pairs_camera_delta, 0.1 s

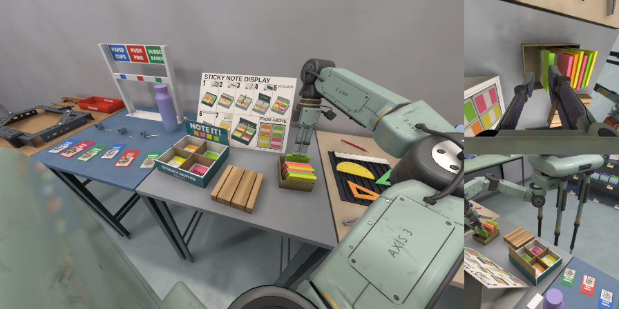R 241 -20 560, -5 91 41, -16 40 -90, 24. Base. Camera 443, 0 -77 -64

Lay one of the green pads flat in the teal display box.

position x=-1 y=+0 z=-11 rotation rx=+7.9 ry=+1.0 rz=-1.2 | base forward=+0 left=+0 turn_left=+0.0
